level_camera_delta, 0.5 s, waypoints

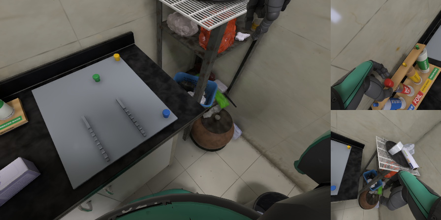R 198 197 350, 0 100 0, -12 0 99, 11, tips 14 28 124, 15 65 125, 7 44 74, -10 41 66, -22 39 60. L -700 255 212, 0 100 0, 29 0 -96, 33, tips 15 -23 124, 24 -71 125, 6 -71 125, -10 -40 66, -21 -39 59. Base. Head -15 52. Camera 1328, 2 83 55, 100 -2 0

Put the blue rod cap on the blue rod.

R500500500500500500501t499500500i500500501m500500500r500500499l500500500 L547471507500509500502t500501500i499498500m500499500r500500500l500500500 B500500500
